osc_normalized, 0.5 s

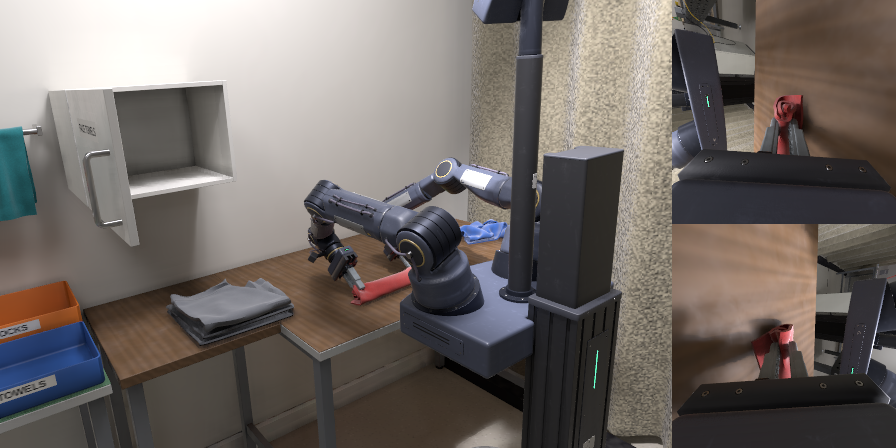R 465 -129 37, -79 -4 -61, -60 -3 80, 13. L 452 110 37, -79 -4 -61, 61 3 -79, 13. Base. Camera -707 957 665, 80 -53 -28, -57 -82 -6

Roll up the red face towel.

[0.060, 0.010, -0.034, 0.002, -0.055, 0.000, 0.80, 0.064, 0.004, -0.035, 0.001, -0.058, 0.000, 0.81, 0.000, 0.000, 0.000]
